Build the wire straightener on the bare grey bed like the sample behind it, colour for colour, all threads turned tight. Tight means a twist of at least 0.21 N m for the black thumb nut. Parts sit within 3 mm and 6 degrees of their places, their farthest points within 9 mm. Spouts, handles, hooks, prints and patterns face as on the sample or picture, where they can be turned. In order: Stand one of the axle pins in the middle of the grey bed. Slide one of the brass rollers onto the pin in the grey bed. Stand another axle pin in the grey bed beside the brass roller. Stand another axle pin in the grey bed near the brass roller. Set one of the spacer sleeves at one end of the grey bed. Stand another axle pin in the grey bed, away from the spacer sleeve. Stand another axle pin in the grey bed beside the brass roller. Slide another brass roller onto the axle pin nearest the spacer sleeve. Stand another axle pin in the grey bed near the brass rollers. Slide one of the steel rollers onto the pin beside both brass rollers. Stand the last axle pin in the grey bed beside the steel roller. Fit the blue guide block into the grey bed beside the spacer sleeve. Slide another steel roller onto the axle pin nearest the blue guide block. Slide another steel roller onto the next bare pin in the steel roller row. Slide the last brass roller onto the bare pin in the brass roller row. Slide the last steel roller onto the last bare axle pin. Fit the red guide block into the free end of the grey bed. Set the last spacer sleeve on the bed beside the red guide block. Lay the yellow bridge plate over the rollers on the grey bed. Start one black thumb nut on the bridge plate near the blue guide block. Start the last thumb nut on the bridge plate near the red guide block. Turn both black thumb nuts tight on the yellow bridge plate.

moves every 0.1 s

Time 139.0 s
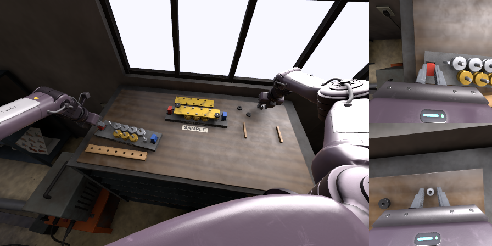C553 R613661403505594534599500485032e594563312 L392652364509594534596500473019e393555271

hold
R499498498
L499499498500500500500
hold
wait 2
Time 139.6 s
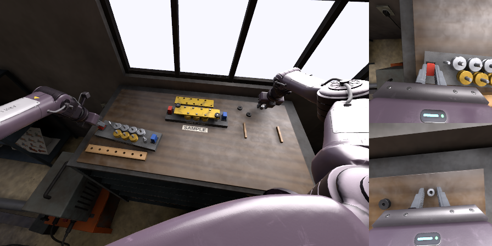C553 R613661403505594534599500485032e594563311 L392652364509594533596500473019e393555271

L500499498
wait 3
R499498497500500500468 L500498498500500500511
L500499498
hold
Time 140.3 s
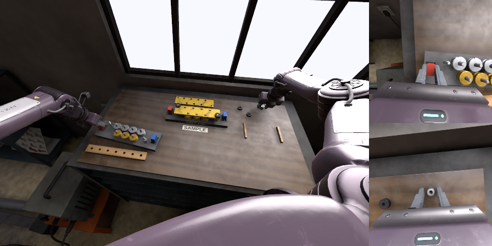C553 R613660403505594534599500485032e594563311 L392652364509594533596500473027e393555271

hold
hold
hold
hold
R499495498 L499494498
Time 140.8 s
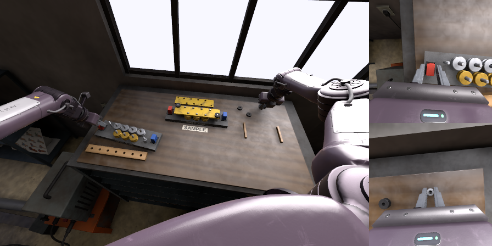C553 R613660403505594534599500485016e594563311 L392652364509594533596500473030e393555271

R499489498 L499487497500500500512
R490485497501498500500 L499484492499497500500
R474484495501495500500 L499486484499493500500
R459485494500493500500 L498489475498489500500
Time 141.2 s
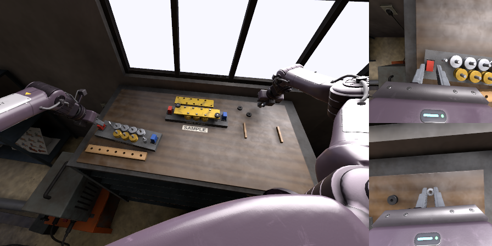C553 R608656402504594535599500489016e598559308 L392647361507594533598500478030e389551267

R449489493500491500500 L497493468498487500500
R445491493500490500500 L496496466498486500500
R445491494500490500500 L497497466497486500500
R447489494500491500500 L498498465497486500500
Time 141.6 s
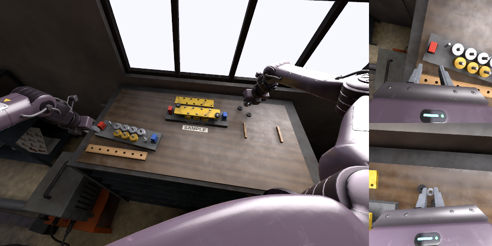C552 R585651401499594535600500503016e599556308 L391644347500595530600500499042e382548258

R447489494500491500500 L499498465498486500500
R446487494500490500500 L498497465498486499500
R446486493500490500500e484493513 L498497465497486499500e495500491
R447487493499491500500 L498497465497486499500e493498485
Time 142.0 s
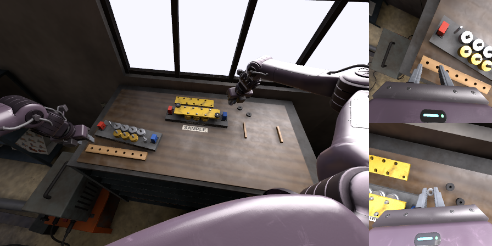C552 R561646398494594534598500518016e596553311 L390643332494596526598500521042e376547248

R447487494499491500500 L498497465498486499500e492499481
R447487494500490500500 L498497465498486499500e493499482
R447488493500490500500 L499497464497486499500
R447488494500491501500 L499497464497485499500
